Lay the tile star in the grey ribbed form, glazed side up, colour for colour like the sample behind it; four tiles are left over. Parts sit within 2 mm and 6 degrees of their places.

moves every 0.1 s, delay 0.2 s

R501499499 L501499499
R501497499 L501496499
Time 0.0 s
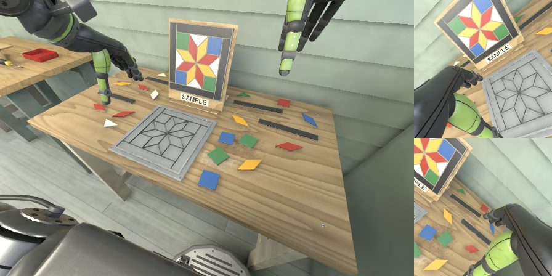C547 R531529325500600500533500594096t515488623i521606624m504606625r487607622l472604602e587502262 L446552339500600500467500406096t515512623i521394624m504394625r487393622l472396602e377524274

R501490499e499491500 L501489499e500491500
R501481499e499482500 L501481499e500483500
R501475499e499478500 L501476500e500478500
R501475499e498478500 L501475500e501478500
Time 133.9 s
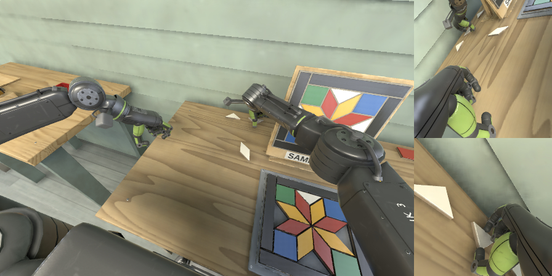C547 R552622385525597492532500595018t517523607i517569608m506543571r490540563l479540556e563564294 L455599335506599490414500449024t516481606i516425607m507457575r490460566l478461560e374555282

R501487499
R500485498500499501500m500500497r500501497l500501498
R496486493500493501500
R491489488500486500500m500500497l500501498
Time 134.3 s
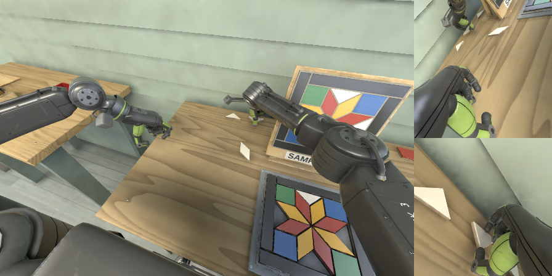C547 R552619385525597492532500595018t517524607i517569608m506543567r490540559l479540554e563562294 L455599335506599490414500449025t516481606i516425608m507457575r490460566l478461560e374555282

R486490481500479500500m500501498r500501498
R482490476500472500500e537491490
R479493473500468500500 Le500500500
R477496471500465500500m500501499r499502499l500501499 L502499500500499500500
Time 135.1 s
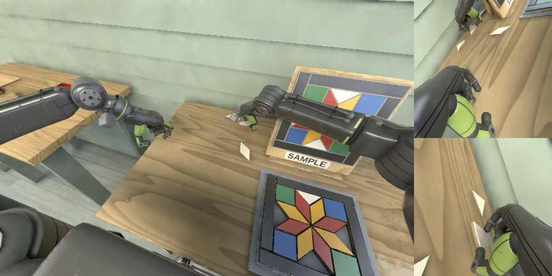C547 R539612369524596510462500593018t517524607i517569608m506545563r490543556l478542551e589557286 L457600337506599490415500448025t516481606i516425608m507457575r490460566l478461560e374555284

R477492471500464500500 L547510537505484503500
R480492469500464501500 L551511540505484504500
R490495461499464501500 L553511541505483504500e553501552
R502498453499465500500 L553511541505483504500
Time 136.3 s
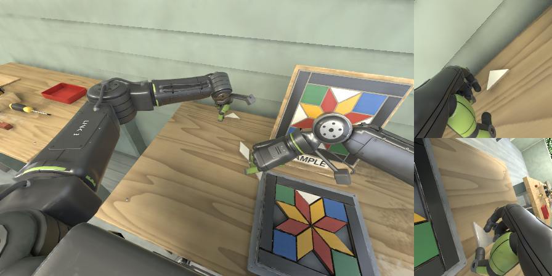C547 R538610311491596526406500466018t517524607i517569608m506545563r490543556l478542551e617566257 L516614387490599503466499406025t516481606i516425608m507457575r490460566l478461560e443559332

R524504438498469499500 L511504510
R524502440499470499500 L505502506501498500500
R521503447499474499500
R518505456499478499500 L499499500
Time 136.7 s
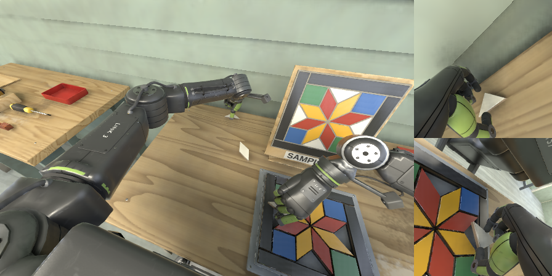C547 R548613284481596519432500427018t517524607i517569608m506545563r490543556l478542551e624567243 L526617395486599503477500403025t516481606i516425608m507457575r490460566l478461560e461561330

R513506466499483500500e504498482
R509505475498487500500e503498488
R506503485499492499500e501499494
R503501492499496499500e501499497
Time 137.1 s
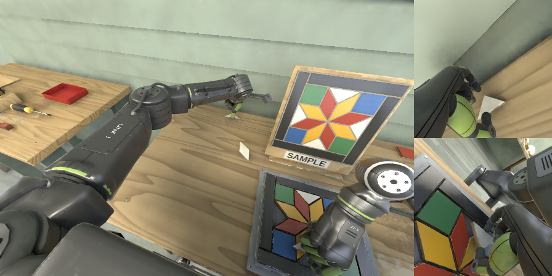C547 R557615265475596512459501409018t517524607i517569608m506545563r490543556l478542551e627567231 L527618396486599503478500403025t516481606i516425608m507457575r490460566l478461560e462561330

R501500496
R499499498500499500500
hold
R499499500
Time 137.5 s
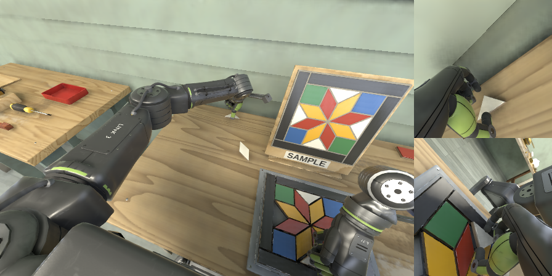C547 R559616260475596509467500406018t517524607i517569608m506545563r490543556l478542551e628566229 L527618396486599503478500403025t516481606i516425608m507457575r490460566l478461560e462561330

hold
hold
R498499500 L498499500
L497499500
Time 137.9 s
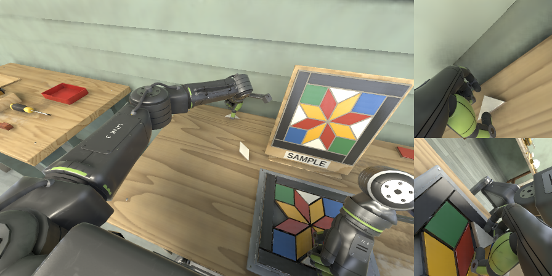C547 R559616260475596509467500405018t517524607i517569608m506545563r490543556l478542551e628566229 L527618396486599503478500403025t516481606i516425608m507457575r490460566l478461560e462561330

R498499500
hold
hold
hold
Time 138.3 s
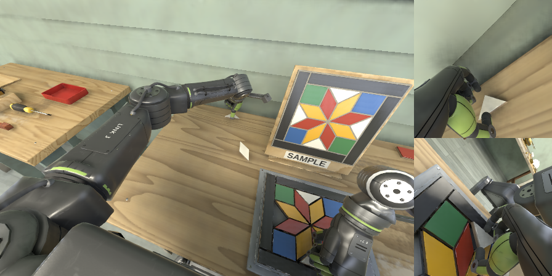C547 R558616260475596509467500405018t517524607i517569608m506545563r490543556l478542551e628566229 L526618396486599503478500403025t516481606i516425608m507457575r490460566l478461560e462561330

R499499499500502499500 L499503499
R500499499500504499500 L500508499500499500500
R500502500500504500500 L500510499
R499505500 L499510499
R499505499500500500500 L498509500
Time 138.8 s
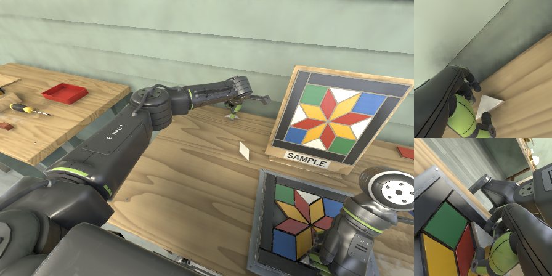C547 R559616260476597509464500407018t517524607i517569608m506545563r490543556l478542551e628566228 L526620396486599503478500402025t516481606i516425608m507457575r490460566l478461560e463562330

R499503499 L499506500
L499502499
hold
hold
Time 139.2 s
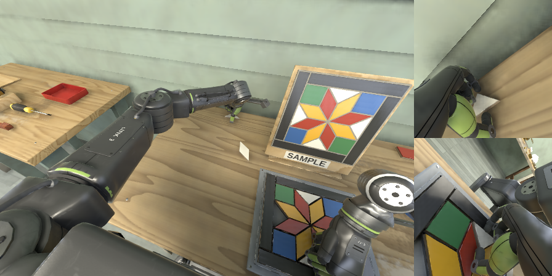C547 R559618260476597510463500407018t517524607i517569608m506545563r490543556l478542551e628567228 L526623396486599503479500402024t516481606i516426607m507457575r490460566l478461560e463564330

Rt501503499i501495499 L499497499
R499498500t500501500i500498500 L499494499t501496500i501505500
Rt500499500i500501500
Rt499496500i499504499 Li500505500
L498498499t500498500i500504500
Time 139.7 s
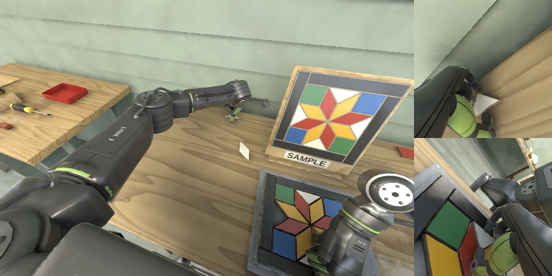C547 R559618260476597509463500407019t518524607i517569608m506545563r490543556l478542551e628567228 L526623396486599503479500402024t516480606i517426608m507457575r490460566l478461560e463564330

Rt499498500m500499505r500499502l500499501 Lt500497500
Rm500499506r500498506l501498505 Lt499500500i500501500
Rm500500506r500498505l501497505 Lt500499499i501502499m500500499r500500499l501500499
Rm500500506r500499507l501498506 Lt500497499i501505498m500500497r500500497l501500497
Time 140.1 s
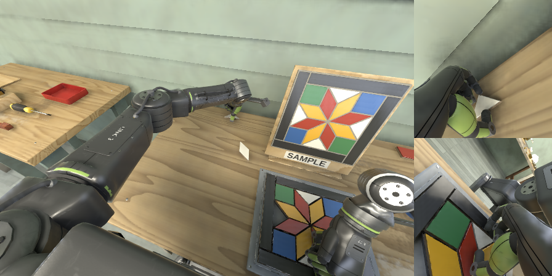C547 R559618260476597510463500407024t517520607i517572607m506545563r490543556l478542551e628567228 L526622396486599503479500402018t517477607i517431608m507457575r490460566l478461560e463564330

Rm500500505r500499505l500500503
Rm500499504r500499504l500500503 Lt500495499i500506498m500500497r500500497
R499498499r500500502 L499498499i501506498m500500497r500500497l501500497
R499493499m500500501r500500501 L499496500m500500497
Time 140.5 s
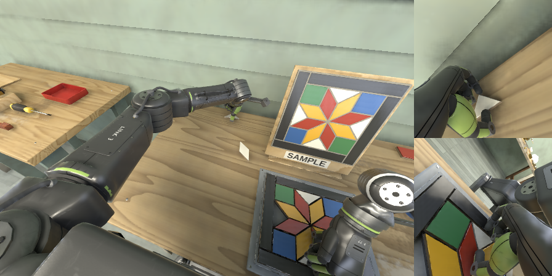C547 R559618260476597510463500407023t516520607i517573607m506544572r490541564l479539557e628567228 L526622396486599503479500402017t517477607i517431608m507457572r490460564l479461558e463564330

R499488500500501500500t500497500i500504500m500500501l501500501 L499492500m500500497r500500497
R501487502500506499500 L499487499m500500497r500500497l500500498
R505489504499513498500t500497500 L499485497500501500500
R509490506498521497500 L500488488500506500500m500500497r500499497l500500498e490491503
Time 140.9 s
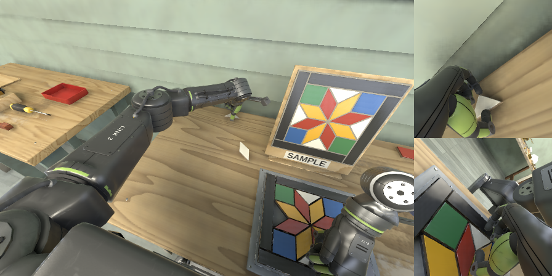C547 R559615260476597510463500407024t516520607i516573607m506544574r490540566l478539559e628566228 L526621396486599503479500402017t517477607i517432608m507456569r490460561l479461555e463563330

R513491508498526497500 L502491476500511500500
R514493510497530497500 L503490462500516500500m500500497l500499498
R515496511496532496500 L504489452499520500500
R516495512496533496500 L505492444499524500500m500499498r499499499
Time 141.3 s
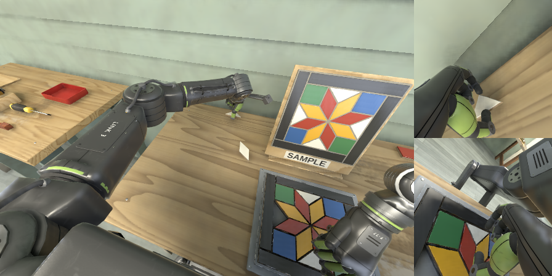C547 R563611263483598513438500422028t516517607i517577607m506544574r490540566l479539559e629563220 L527616391486599505470500405017t517477607i517432608m507456565r490459558l479461553e457560331

R516493512496533497500 L506497439499527500500e476497501
R516492512495533498500e499491479 L507500437499528500500t501495498m500499499r500499499l500499500e480496501
R516491512495534499500 L507500436499528500500
R516491512495533500500 L507498438499528500500
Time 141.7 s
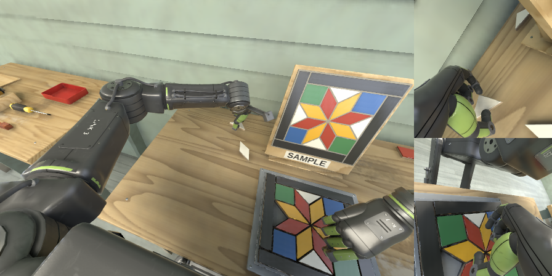C547 R571609269495599512408500461028t516517607i517577607m506544574r490540566l479539559e629560210 L530612368489599509439501421018t517477607i517432608m507456563r490458557l478460551e445557332

R517492512495533500500 L506501437499528501500
R517491512495533500500 L507500437499528500500
R517491512495533501500 L507500437499527500500e505500500
R517491512496533502500 L507500437499527500500e508497501
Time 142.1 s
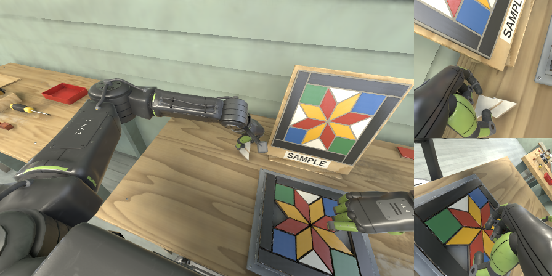C547 R579606274500600505401500511028t516517607i517577607m506544574r490540566l479539559e628557202 L534613341493599513412500452018t518477607i517432608m507455562r490458556l478459551e440558332

R517491512496533502500 L507500438499528500500e512499501
R517492511496533503500 L507500438499528500500e519500500
R517491511496533504500 L508499439499527500500e524499500
R515492510497529504500 L510501447499522500500e528500499
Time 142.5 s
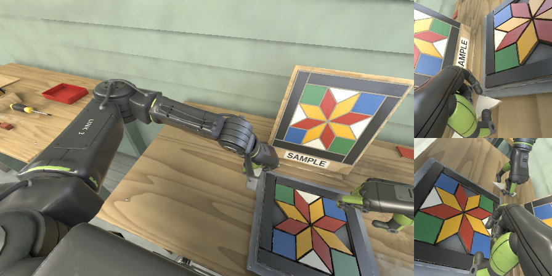C547 R587603280498600498418500558028t516517607i517577607m506544574r490540566l479539559e627556196 L537613314499599514400500492018t518477607i517432608m507455562r490458556l478459551e443558332

R513493508498524503500 L512503457500517500500
R509494506499519502500 L514505471500512500500
R506496504499514501500 L513506482499507500500
R503497503500508501500 L509504490
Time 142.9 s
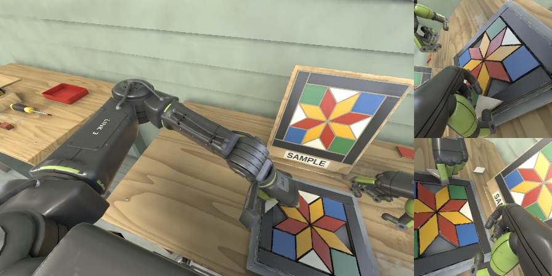C547 R594600284491599495451500587028t516517607i517577607m506544574r490540566l479539559e625555193 L543614290503599514403500526018t518477607i517432608m507455562r490458556l478459551e455558332

R501498501500504501500 L505502496500501499500
R500499500500502500500 L502501498
hold
L499499500
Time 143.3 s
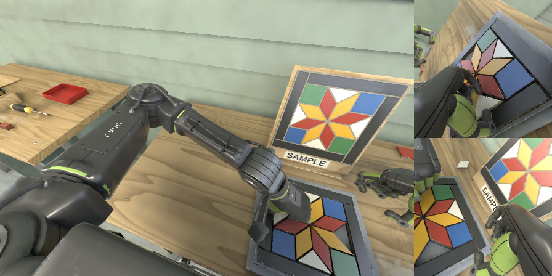C547 R596599286488599496464500593028t516517607i517577607m506544574r490540566l479539559e625555192 L547616285504599513405500533018t518477607i517432608m507455562r490458556l478459551e461560331

hold
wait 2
L499499499500502500500
L500499499500503500500
L500502500
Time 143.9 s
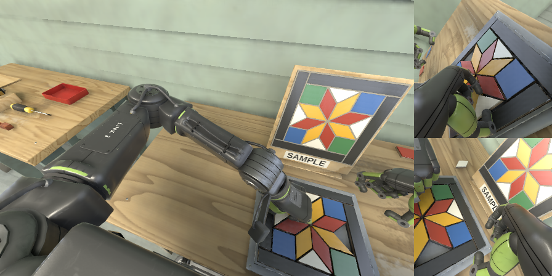C547 R596599286488599496465500594028t516517607i517577607m506544574r490540566l479539559e625555192 L548616285505599513405500533018t518477607i517432608m507455562r490458556l478459551e461560331

L499505500
L498505499
L499503499
hold
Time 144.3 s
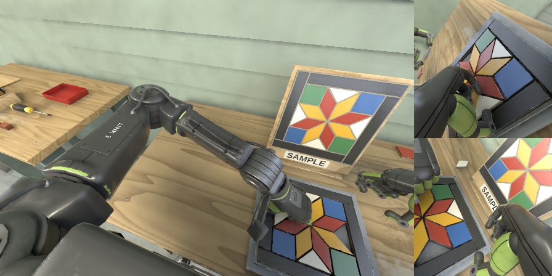C547 R596599286488599496465500594028t516517607i517577607m506544574r490540566l479539559e625555192 L548617285505599513406500535018t518477607i517432608m507455562r490458556l478459551e461561331

hold
Lt499496498i500504499r500499500
L498499499t500499500i500501500
L498498500t500501500i500499500r500501500
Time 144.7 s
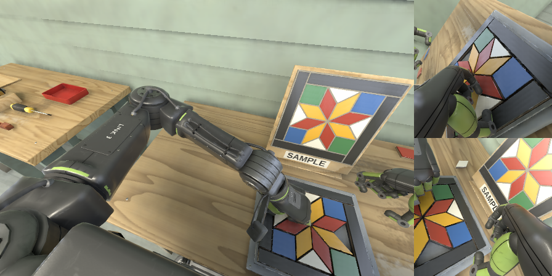C547 R596599286488599496465500594028t516517607i517577607m506544574r490540566l479539559e625555192 L548618285505599513406500535018t518477607i517432608m507455562r490458556l478459551e462562331

L499498500t500504500i500497500r500501500
L499493500t500504501i500496500
L499486499t499504500i499494500m500501504r500501502l500501501
L499482499t498504500i499494500m500501506r500501506l501502505
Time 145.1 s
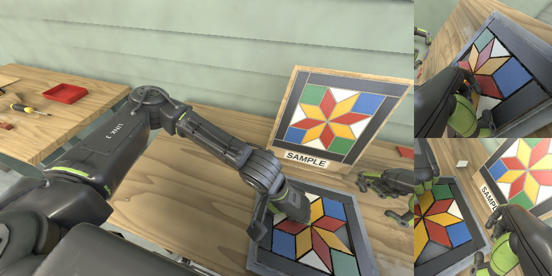C547 R596599286488599496465500594028t516517607i517577607m506544574r490540566l479539559e625555192 L548618285505599513406500535020t518478607i517431608m507455562r490458556l478459551e461561331

L499482499t498503499m500499507
L499486500m500500506l500501503
L499490500m500500506r500500502l500500502
L499494500r500500502l500500502
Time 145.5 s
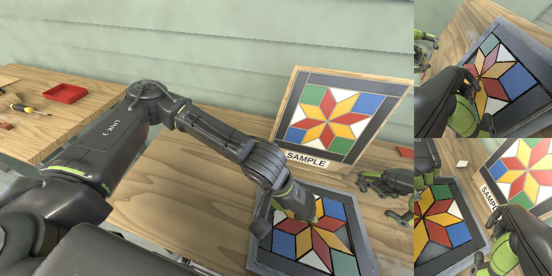C547 R596599286488599496465500594028t516517607i517577607m506544574r490540566l479539559e625555192 L548611285505599513406500535028t516483607i516424608m507456568r491459561l479461555e461557331

hold
Lr500500502l500500502
Lr500500502
Ll500500502 B500499499
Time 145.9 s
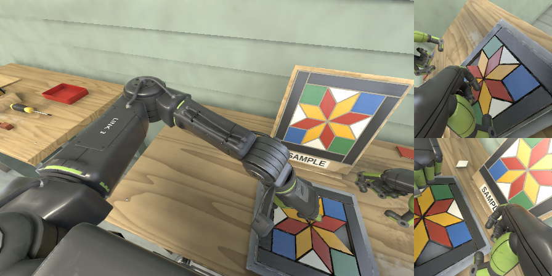C547 R596599286488599496465500594028t516517607i517577607m506544574r490540566l479539559e625555192 L548609285505599513406500535029t516484607i516423608m507456574r490459564l478461558e461556331

B502496492
L499499499 B504489480
B507480465
B509473451
B510467440
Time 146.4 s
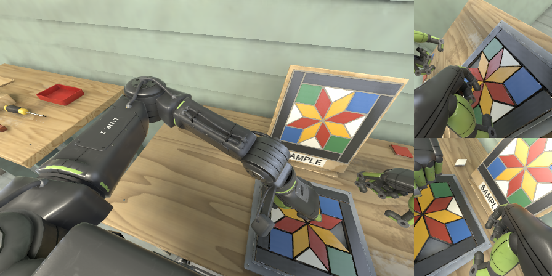C547 R596599286489599496465500594028t516517607i517577607m506544574r490540566l479539559e626555191 L548609285505599513406500535029t516484607i516423608m507456574r490459566l478461560e463556331

R501500499 B511463433
B512460430
B513460428
B512461430
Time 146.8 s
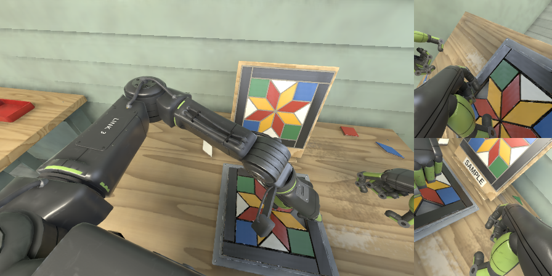C547 R596599286488599496465500594028t516517607i517577607m506544574r490540566l479539559e625555191 L548609285505599513406500535029t516484607i516423608m507456574r490459566l478461560e462556331

B511465436
L497499499500500500500 B509470445
B508476456
B506483469
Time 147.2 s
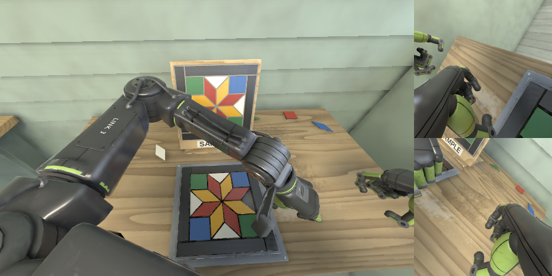C547 R595599285488599496465500594028t516517607i517577607m506544574r490540566l479539559e624555191 L547609285505599513406500535029t516484607i516423608m507456574r490459566l478461560e460556331

B503491483
hold
hold
hold
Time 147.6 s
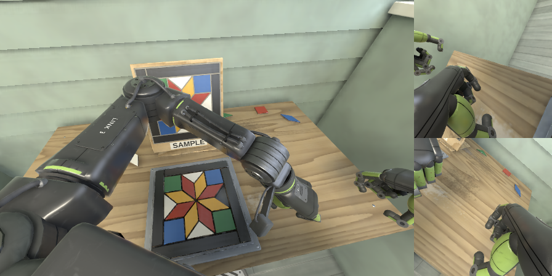C547 R595599286488599496465500594028t516517607i517577607m506544574r490540566l479539559e624555192 L547609285504599513406500535029t516484607i516423608m507456574r490459566l478461560e459556331

hold
hold
hold
hold
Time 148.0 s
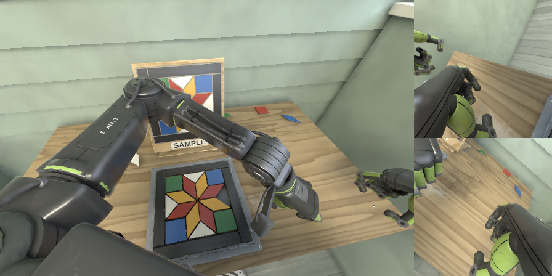C547 R596599286489599496465500594028t516517607i517577607m506544574r490540566l479539559e625555192 L548609285505599513406500535029t516484607i516423608m507456574r490459566l478461560e462556331

hold
hold
Lt501501504i500497506m499501505
Lt503508512i501488514m499496523
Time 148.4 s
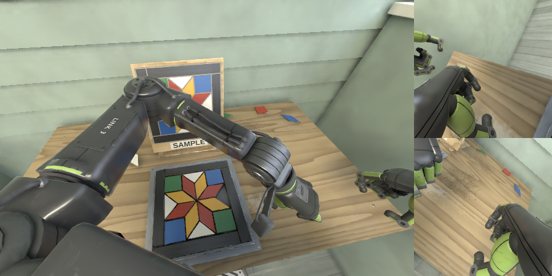C547 R596599286488599496465500594028t516517607i517577607m506544574r490540566l479539559e625555192 L548609285505599513406500535029t516484607i516423608m507456574r490459566l478461560e461556331

Lt499518516i502477515m498473543
Lt497525512i504476509m499448544
Lt499519505i505488504m498444528
Lt500511500i506497501m503464508
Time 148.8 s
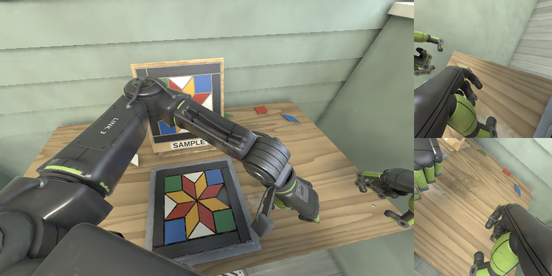C547 R596599286488599496465500594028t516517607i517577607m506544574r490540566l479539559e625555192 L548609285505599513406500535045t518491618i517410622m505452598r490459566l478461560e461556331

Lt500504499i504498500m502482500
hold
hold
L488499506t500494501i500505501m500504500
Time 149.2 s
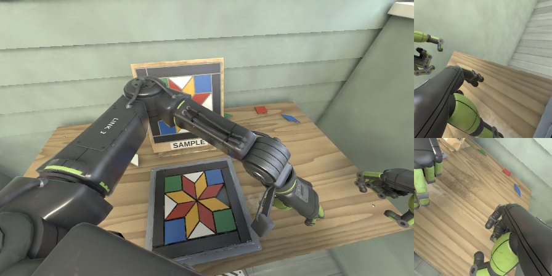C547 R596599286488599496465500594028t516517607i517577607m506544574r490540566l479539559e625555192 L548609285505599513406500535096t516511623i523397625m506398625r490459566l478461560e461556331

L476498514499500500500t500485501i500512501m500512500
L463497522498500500500i500514501m500513500
L454497529497499501500t500494500i500510500m500511500
L448497533497499501500t500497500m500505500
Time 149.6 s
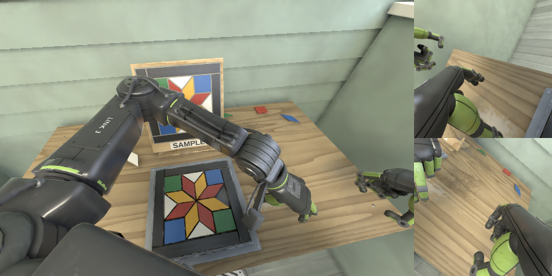C547 R596599286488599496465500594028t516517607i517577607m506544574r490540566l479539559e625555192 L543609288505599512406500535091t515505624i523400626m506399625r490459566l478461560e455556332

L445497534497500501500
R500499499 L443497535498500502500e432498482
L443497535498500502500e435498476
L442497533498499501500e440500470
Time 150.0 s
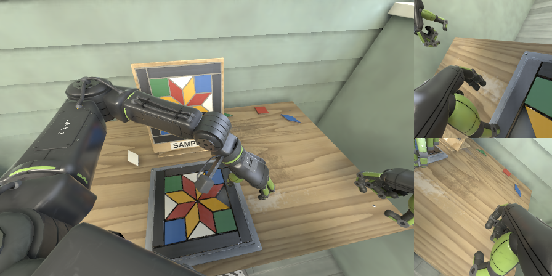C547 R596599286488599496465500594028t516517607i517577607m506544574r490540566l479539559e625555191 L521608302504600509406501534072t515497624i523410625m506409625r490459566l478461560e426556330

L440498529498499501500e443502465
L436498520500500500500e446501458
L433499510502501500500
L432499504504500499500
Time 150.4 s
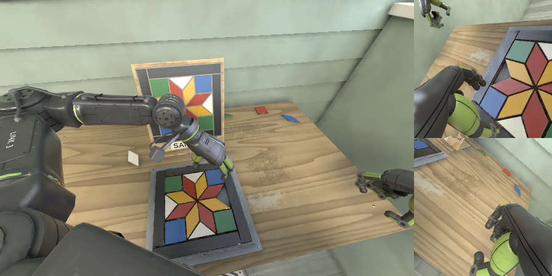C547 R596599286488599496465500594028t516517607i517577607m506544574r490540566l479539559e625555191 L496607316503600506406501533072t515496624i523410625m506409625r490459566l478461560e399556317

L432499502504500499500
L433500501504501500500
L433500502504501500500
L433500503503500499500
